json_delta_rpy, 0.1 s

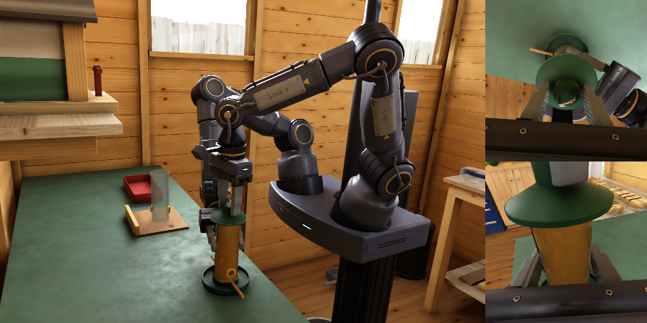R 456 105 106, 24 94 -25, 97 -24 0, 57. L 455 102 207, 0 0 -100, 14 -99 0, 43. Base. Camera 816 827 550, -46 -85 -28, -88 46 5

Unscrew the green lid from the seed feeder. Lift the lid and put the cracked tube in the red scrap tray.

{"right": {"grip": 0.47}, "left": {"position": {"x": 0.3, "y": -0.5, "z": 0.1}, "rotation": {"roll": -0.1, "pitch": 0.1, "yaw": -4.1}}}
